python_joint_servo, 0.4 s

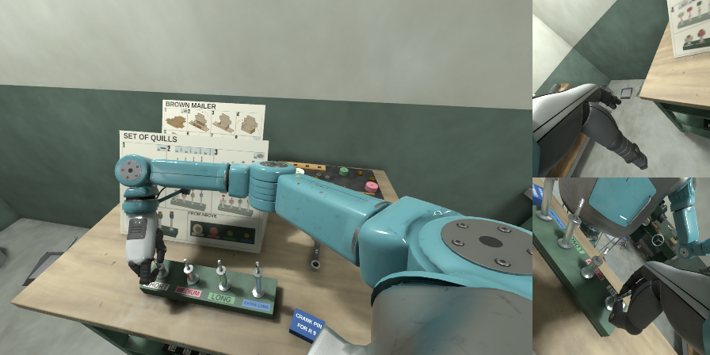R joints 83 16 -70 64 107 -97 -91, 499 -64 876, -2 2 -100, -75 66 3, 6, tips 18 31 107, 18 60 108, 7 45 63. L joints 64 41 -30 122 46 -109 45, 516 235 1001, 0 0 -100, -100 0 0, 96, tips 15 12 123, 21 -106 124, 4 -106 125. Torso joints 239. Base. Head -46 36. Camera 157 -63 1308, 56 -58 -59, -72 -70 0
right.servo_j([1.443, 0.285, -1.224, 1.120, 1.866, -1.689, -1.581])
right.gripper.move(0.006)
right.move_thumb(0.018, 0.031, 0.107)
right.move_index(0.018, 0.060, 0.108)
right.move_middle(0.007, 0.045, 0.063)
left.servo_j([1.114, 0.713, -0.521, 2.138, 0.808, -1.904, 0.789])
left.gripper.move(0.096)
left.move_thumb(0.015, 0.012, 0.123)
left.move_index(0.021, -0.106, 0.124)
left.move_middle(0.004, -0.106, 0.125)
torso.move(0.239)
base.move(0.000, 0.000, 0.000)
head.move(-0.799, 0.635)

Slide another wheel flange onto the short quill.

right.servo_j([1.446, 0.285, -1.222, 1.123, 1.867, -1.691, -1.577])
right.gripper.move(0.003)
right.move_thumb(0.018, 0.032, 0.106)
right.move_index(0.018, 0.058, 0.107)
head.move(-0.796, 0.635)
